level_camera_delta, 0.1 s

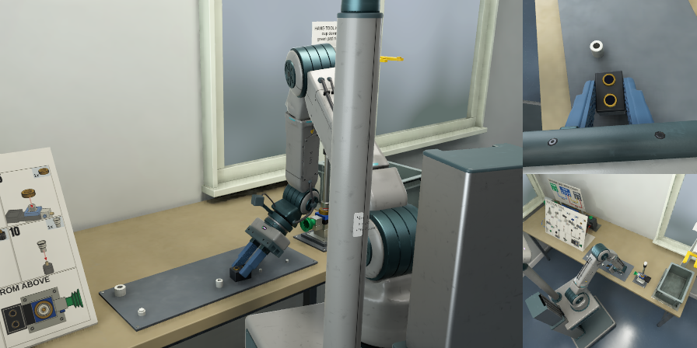R -44 585 1167, -64 68 -36, -50 0 87, 29. Base. Camera 610, 0 29 96, 100 -1 0

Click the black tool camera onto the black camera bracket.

R500492500500500500471 B500500500
